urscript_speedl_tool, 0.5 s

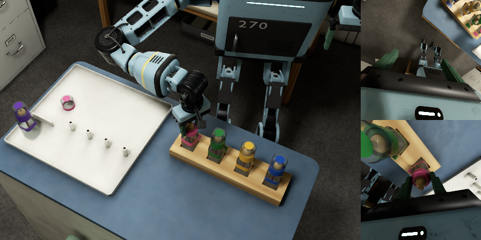R 38 1108 779, 0 100 0, -85 0 -53, 46. L 478 822 862, 0 100 0, -99 0 12, 110. Base. Camera 2019, 0 81 59, 100 0 0

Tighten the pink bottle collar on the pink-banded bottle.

speedl(in_tool([-0.001, -0.001, 0.003, 0.00, 0.00, 1.90]), a=5) # right
rq_move(167) # right
speedl(in_tool([0.000, 0.000, 0.000, 0.00, 0.00, 0.00]), a=5) # left
rq_move(0) # left
set_base([0.000, 0.000, 0.000])
